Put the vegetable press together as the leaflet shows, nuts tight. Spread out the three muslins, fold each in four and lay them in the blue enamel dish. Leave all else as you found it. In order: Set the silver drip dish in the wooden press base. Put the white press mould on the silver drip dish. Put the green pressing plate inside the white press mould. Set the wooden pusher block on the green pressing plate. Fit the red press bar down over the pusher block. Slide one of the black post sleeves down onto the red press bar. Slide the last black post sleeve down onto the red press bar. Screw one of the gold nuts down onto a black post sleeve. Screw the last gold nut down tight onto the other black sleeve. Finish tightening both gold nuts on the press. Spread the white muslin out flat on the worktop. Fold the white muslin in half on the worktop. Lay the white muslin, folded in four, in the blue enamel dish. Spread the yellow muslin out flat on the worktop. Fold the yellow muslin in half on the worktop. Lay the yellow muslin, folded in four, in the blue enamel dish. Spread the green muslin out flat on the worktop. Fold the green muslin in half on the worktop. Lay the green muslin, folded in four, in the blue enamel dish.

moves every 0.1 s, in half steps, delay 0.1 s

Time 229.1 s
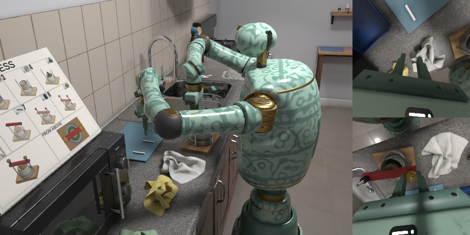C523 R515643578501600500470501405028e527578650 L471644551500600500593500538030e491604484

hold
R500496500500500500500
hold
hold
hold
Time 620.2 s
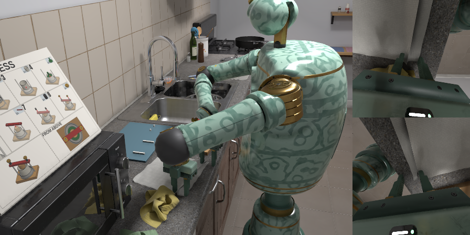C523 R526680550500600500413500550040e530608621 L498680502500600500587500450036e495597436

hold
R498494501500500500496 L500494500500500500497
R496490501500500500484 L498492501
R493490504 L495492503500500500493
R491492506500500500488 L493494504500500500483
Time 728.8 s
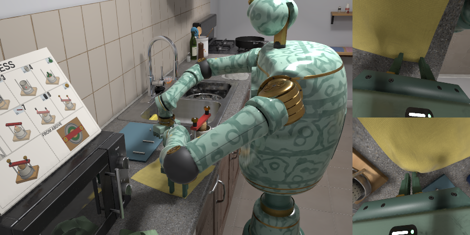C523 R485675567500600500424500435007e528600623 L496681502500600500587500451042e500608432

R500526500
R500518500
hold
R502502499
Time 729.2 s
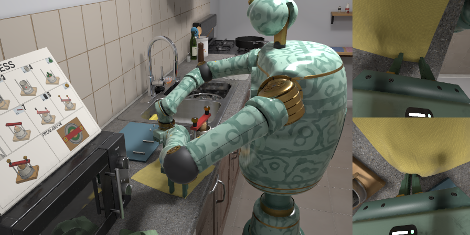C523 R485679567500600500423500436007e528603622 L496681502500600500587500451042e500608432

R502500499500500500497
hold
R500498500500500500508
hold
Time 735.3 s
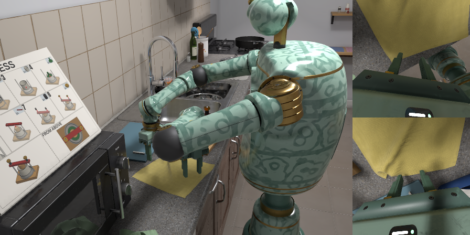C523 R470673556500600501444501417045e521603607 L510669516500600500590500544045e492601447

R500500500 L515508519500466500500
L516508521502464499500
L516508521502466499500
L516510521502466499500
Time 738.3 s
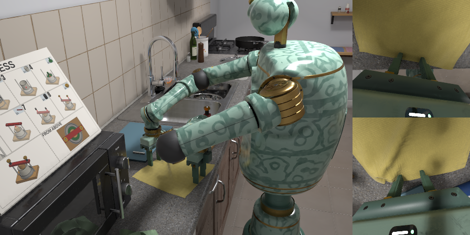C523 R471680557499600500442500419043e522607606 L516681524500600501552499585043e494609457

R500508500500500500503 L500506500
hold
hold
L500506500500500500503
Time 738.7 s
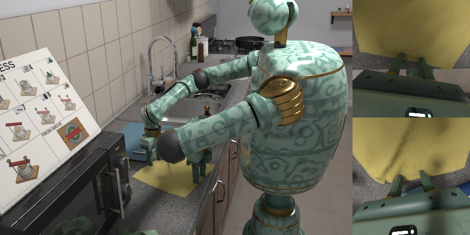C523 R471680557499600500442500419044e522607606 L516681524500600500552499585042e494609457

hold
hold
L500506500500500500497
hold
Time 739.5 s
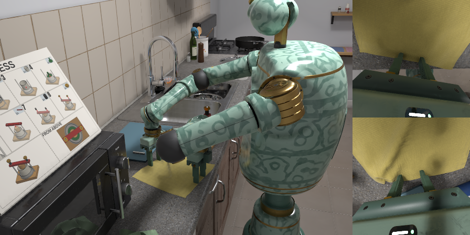C523 R471680557499600500442500419044e522607606 L516681525500600500552499585039e494609458

R501508502
hold
R500508500500500500496 L499506498500500500495
hold
hold
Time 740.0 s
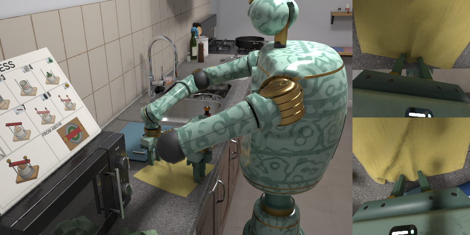C523 R471680557500600500442500419034e522607606 L516681524500600501552499585034e494609458

hold
R501508502500500500495 L500506500500500500496
hold
hold
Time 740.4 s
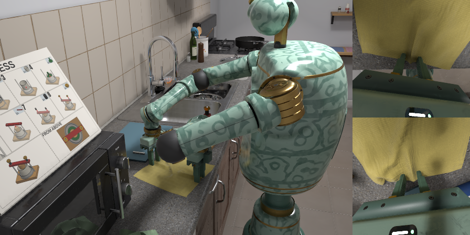C523 R471680557499600500442499419029e522607606 L516681524500600501552499585030e494609458

hold
R502506501500500500496 L499506498500500500495
R502508501
hold
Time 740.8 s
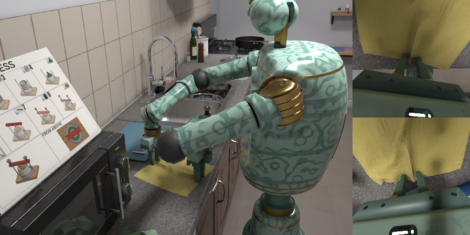C523 R471680557499600500442499419026e522607606 L516681524500600501553499585025e494609458

hold
R501508502500500500495 L498506499500500500495
hold
L500508500
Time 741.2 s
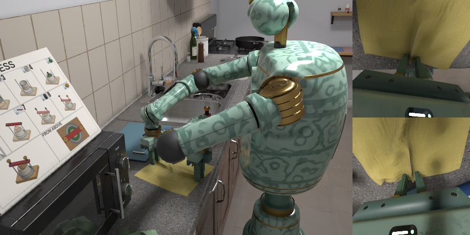C523 R471680557499600500442499419021e522607606 L516681524500600501553499585020e494609457

L500506500
R500508500500502500496 L500506500500500500496
hold
R500508500500500500500
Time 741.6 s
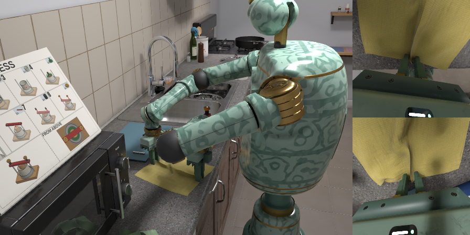C523 R471680557499600500441499419017e522607606 L516681524500600501553499585016e494609458

hold
R501506502500500500494 L499506498500500500495
hold
R500508500
hold
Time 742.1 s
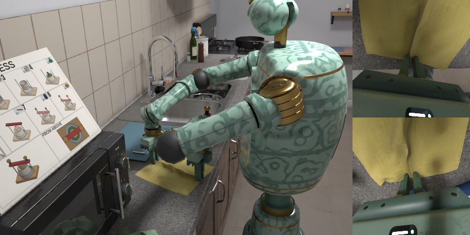C523 R471680557499600500441499419011e522607606 L516681524500600501553499585012e494609457

R502508501500500500497 L498508499500500500497
hold
L500506500
R501508502
R501508502499500498497 L499506498500500500497
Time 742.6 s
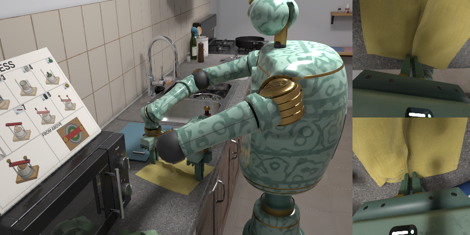C523 R471680557499600500441499419008e522607606 L516681524500600501553499585008e494609458

hold
R500500500500500500505 L500500500500500500505
hold
hold
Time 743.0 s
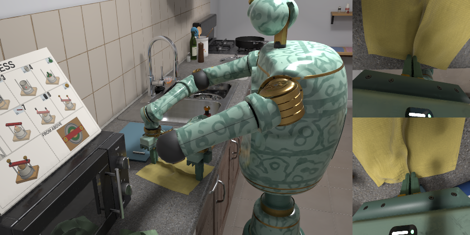C523 R471680557499600499441499419005e522607606 L516681524500600501553499585005e494609457

hold
hold
R500500500500500500495 L500500500500500500495
hold
hold
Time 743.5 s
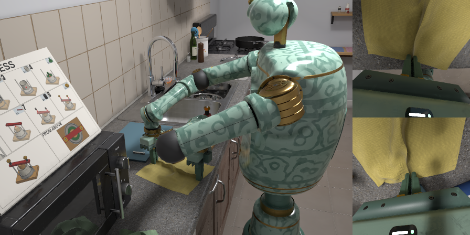C523 R471680557499600499441499419002e522607606 L516681524500600501553499585002e494609457

hold
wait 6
R500488500 L500490500500502500500
R499474498500498500500 L500476500500504500500
R497460495500496500500 L500460500498506501500
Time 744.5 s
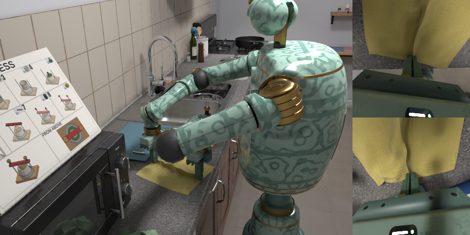C523 R471679557499600499441499419002e522607607 L516679524500600501553499585002e493608457

R493452489500494500500 L501450498498506501500
R487448481498494501500 L498448492496502501500
R483450474494494502500 L492448486493496504500
R479454468493492504500 L488452478493492504500
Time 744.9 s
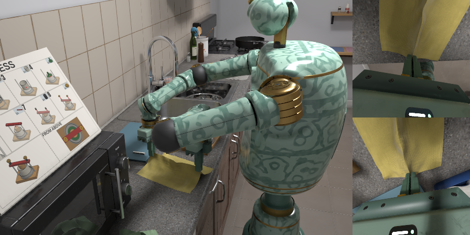C523 R469669554499600498445498417002e520602606 L515669523499600499555501583002e491601458

R478460464493492504500 L487454474493492504500
R476460463495494503500 L484456471493492504500
R475462461495494505500 L481458468491494504500
R477464459491496506500 L480462464491496504500
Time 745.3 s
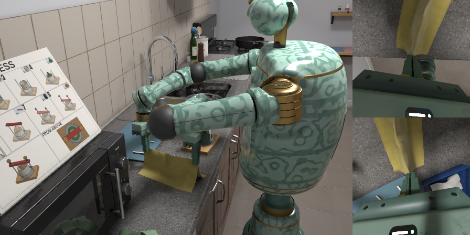C523 R464660547497600494449493414002e518598601 L512659518496600494550508586002e489590456

R477464459489498507500 L480464462489498507500
R474466457487500507500 L479468458487498507500e502468477
R474468457487500507500 L479470460487500505500e503472479
R480476464491500506500 L481478466491500504500e503476481
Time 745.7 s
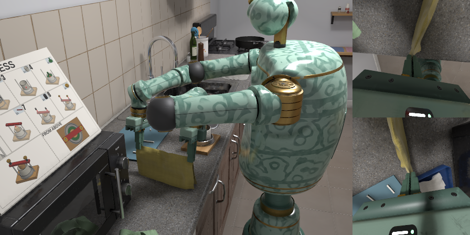C523 R458653538492599486451484414002e516595596 L507652509492599486549516586002e489582451

R487482474493500506500 L485486475493500504500
R495490487 L493492487
hold
hold
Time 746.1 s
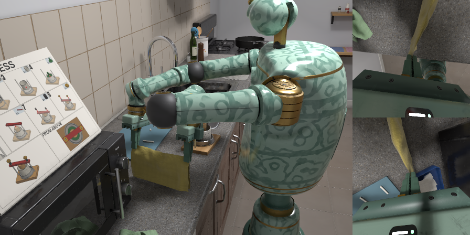C523 R456650533489598482452479415002e515595593 L505649505490598482548521585002e490578448

hold
hold
hold
hold
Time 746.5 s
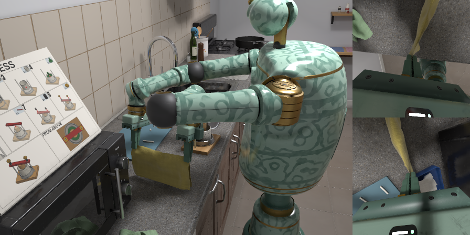C523 R456650533489598482452479415002e515595593 L505649505490598482548521585002e490578448

R500498500
hold
hold
hold
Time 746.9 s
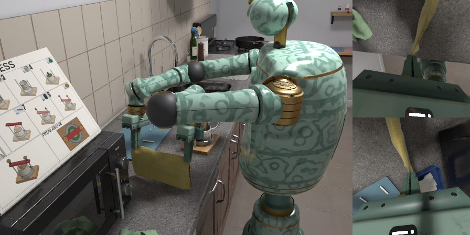C523 R456650533489598482452479415002e515595592 L505650505490598482548521585002e490578448

hold
hold
hold
hold
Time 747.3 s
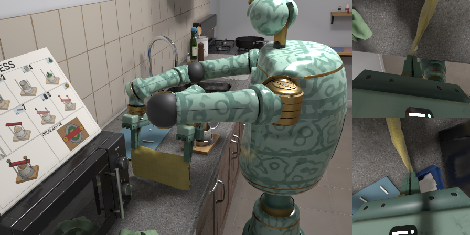C523 R456649533489598482452479415002e515595592 L505650505490598482548521585002e490578448

hold
hold
hold
hold
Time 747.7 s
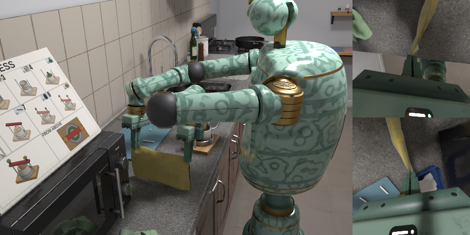C523 R456649533489598482452479415002e515595592 L505650505490598482548521585002e490578448

hold
hold
hold
hold
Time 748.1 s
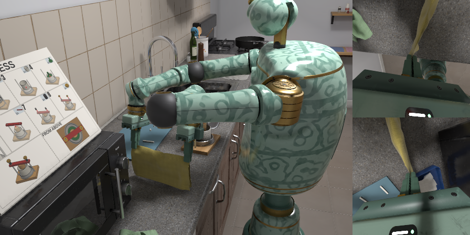C523 R456649533489598482452479415002e515595592 L505650505490598482548521585002e490578448

hold
hold
hold
R503508505498500501500 L505506503499500502500
R507516511496500501500 L508516508497500503500
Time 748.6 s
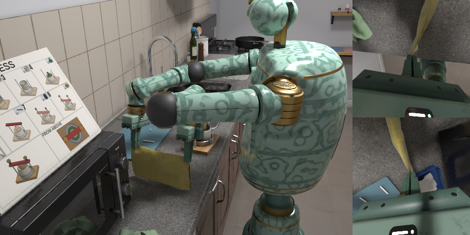C523 R456650533489598482452479415002e515595592 L505650505490598482548521585002e490578448

R510522522493500504500 L515524519493500504500
R514524529491500504500 L518526528491500504500
R520522536493500504500 L521522534493500504500
R522520536494498502500 L522518536497500503500
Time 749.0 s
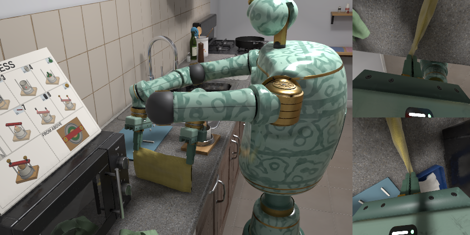C523 R457654537487597478452474416002e517599600 L507654508487597477548526584002e489579457

R524520535496498501500 L524520535497500503500
R524524535496500501500e520510544 L522524536
R521526534e520510538 L520526536499500502500
R519530532 L519528532
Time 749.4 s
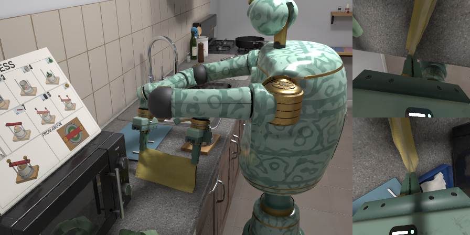C523 R463659546486595474453470417002e523603612 L512660517485595474547530583002e489583473

R518530530 L518530530e508532539
R518530530499500502500 L518532530500500500500e510536539
R518532530 L518532530
R518534530 L518532530
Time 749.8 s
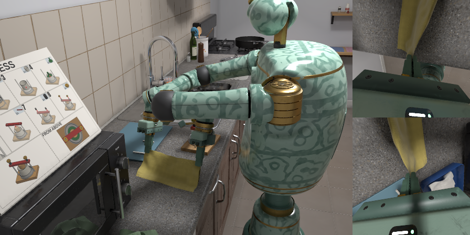C523 R466666552485595473453469417002e528607618 L516666524485595473547531583002e491589481

R518534528 L518534528
R517534526 L517534526
R518532528502500499500 L518534528
R518530530503500497500 L518532530504500499500
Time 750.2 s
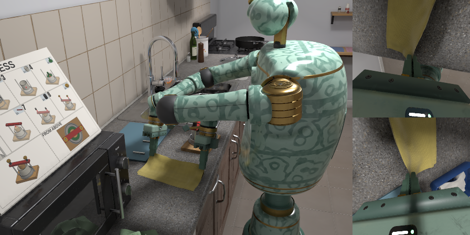C523 R469673558485595473453469417002e531610622 L519673529485595473547531583002e493594486

R515526527505500497500 L515526525505500497500
R511518520 L511518518
R506508509 L506510509
R502502501502500499500
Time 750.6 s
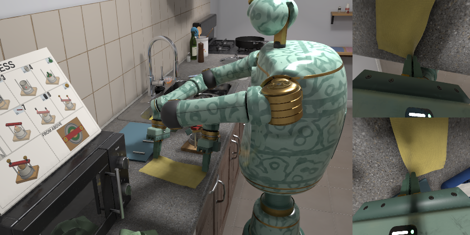C523 R473679563486596476452472417002e534612624 L523679535486596475547528583002e496600491

L500498500502500499500
L499498498
hold
hold
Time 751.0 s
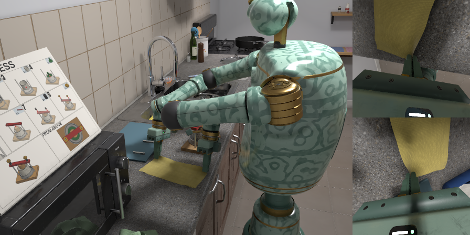C523 R473679563487596476452473416002e534612624 L523679535487596476547527584002e496600490

R503498503498500501510 L503500503500500500510
R506498507500500500507 L503500505500500500507
R506500507500500500500 L506500507
R504500507500500500505 L506498507501500502505
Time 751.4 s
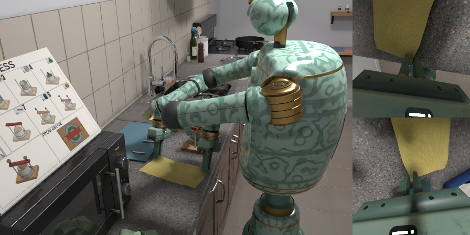C523 R473679564487596476452473416008e534612625 L523679536487596476547527584008e496600491

R504500507 L504498507
R506498507500500500508 L504498507500500500504
R506498507 L504500507e503508505
R504498507500500500504 L506500507500500500505e503508505
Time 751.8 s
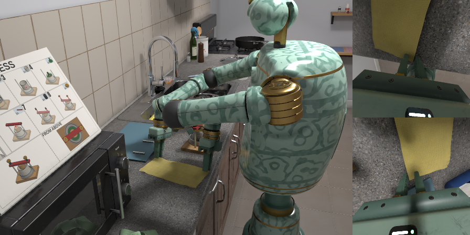C523 R474679566487596476452473416018e536612627 L524679537486596476547527584017e497600493

R504500507 L506500507
R506500507500500500504 L506498509500502500504
R506500507 L506500509
R504498507 L504500507500500500500
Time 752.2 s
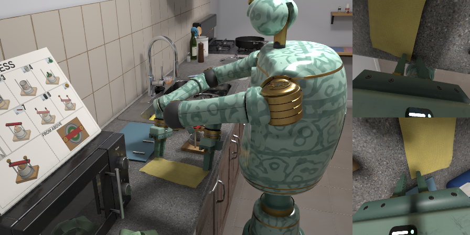C523 R475679567487596476452473416026e537612628 L525679539486596476548528583026e498601494

R503498503
hold
hold
hold
R503484505505502497503 L501482504505504497503
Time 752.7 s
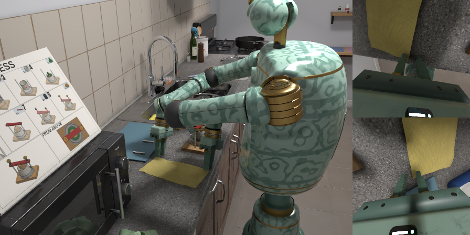C523 R475679568487596476452473416026e537612628 L525679540486596476548528584026e498601495

R505466513511504495506 L502464506511508493508
R506448521514510492500 L498458507513516493500
R507438525517516487503 L494464508512524491504
R506434530517522487500 L489474505508530492500
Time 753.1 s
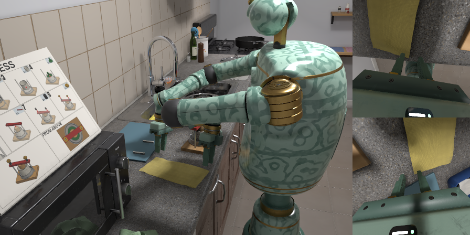C523 R476672571489598483448480417032e535607629 L525673541489598483554520582034e496598491

R504434530513526488500 L482482501504534493505
R502436532513526488500 L477486500503536495500e495512472
R505438534512526489503 L475488498503534495504
R507438533508528492500 L470490495503534495500
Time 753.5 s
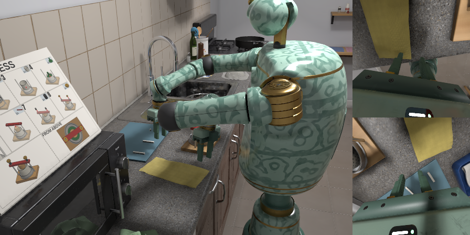C523 R477659577496600495433493426035e532596630 L521669542491599490573513567043e494599485

R510438530505530495500 L470492495503534497504
R511436532503532497500 L468494498503534497500
R513438534501530498500 L468496496503536495504
R510450529499524498500 L468496496503536495500
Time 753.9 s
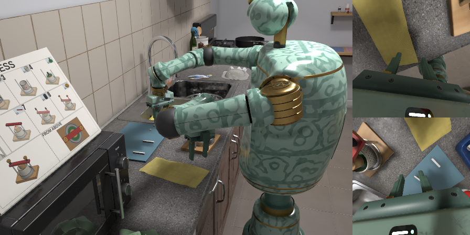C523 R479645585499600500418499442038e534585633 L515667541492600495588509547051e492601478

R507464521499518498500 L470498495503534495500
R504482509 L470500497501534498500
L468500498499536498500
R500498500 L466502496499536498500e502516485
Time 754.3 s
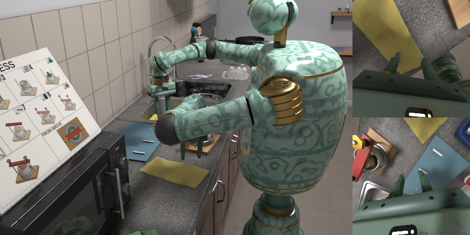C523 R480638589500600500411500454038e536580636 L508667540495600499597505522055e492603472

L464504495499534498503e504520484
L464506497499534498500
L462508497499536498500
L464512497499536498500
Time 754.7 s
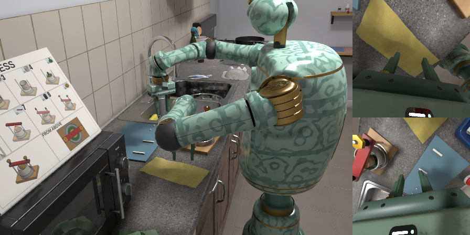C523 R480637589500600500411500453038e536580636 L500668540497600500600503496058e493606469

L466512496499536498500
L470516497499534498500
L475518498499534498503
L483522498499536498500
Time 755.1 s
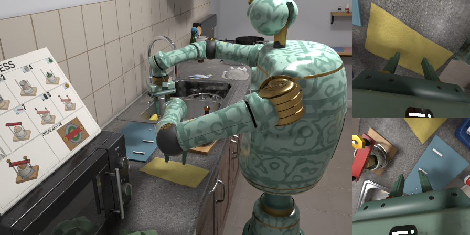C523 R480637589500600500412500453038e536580636 L492671539499600500595501468058e494610467

L489524499499534498500
L494530500499522498500
L498534501
L502522499500502500500
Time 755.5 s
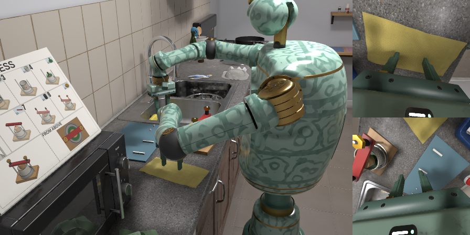C523 R480637589500600500412500453038e536580636 L490676539501600500586499450061e495613468

L502506499
hold
hold
L500500500
L500504500
